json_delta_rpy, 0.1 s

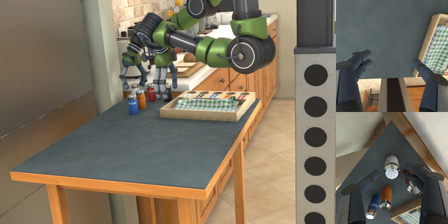R 682 -344 79, 0 0 -100, -64 -77 0, 54, tips 0 -36 145, 12 35 147, -12 35 147. L 360 49 162, 0 -8 -100, -6 -99 8, 91, tips 0 55 146, 12 -53 147, -12 -53 147. Base. Camera -188 1393 525, 37 -88 -29, -93 -36 -9

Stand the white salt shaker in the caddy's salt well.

{"right": {"position": {"x": -0.3, "y": 0.0, "z": -2.7}}, "left": {"grip": 0.73}}
